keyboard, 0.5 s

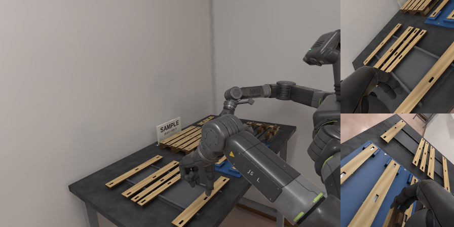R 247 435 1038, 1 100 0, -65 1 -76, 31, tips 15 23 124, 24 69 125, 6 69 125, -10 42 56, -22 42 51. L 56 375 554, 0 100 0, 53 0 -85, 41, tips 15 -19 125, 24 -75 126, 6 -75 126, -10 -40 66, -21 -39 60. Base. Camera 502, -2 27 96, 100 8 0

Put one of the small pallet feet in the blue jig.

R> a93 f1 s62 x15
